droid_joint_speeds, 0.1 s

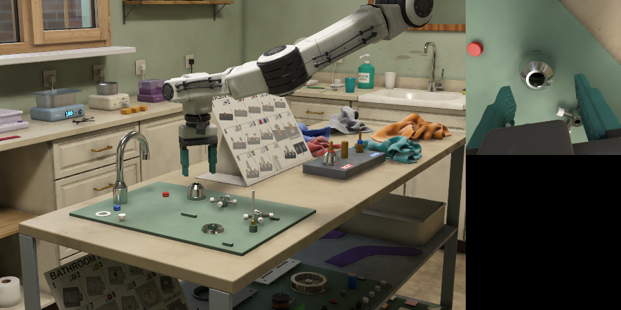R joints -50 68 95 76 -70 -80 26, 845 53 88, -1 -1 -100, -81 -58 1, 65. Torso joints 585. Base. Camera 272 1689 529, 27 -94 -23, -96 -28 0

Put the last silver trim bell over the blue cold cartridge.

[0.03, -0.09, -0.01, -0.19, 0.03, 0.06, -0.02, 0.31, 0.000, 0.000, 0.000, 0.00]
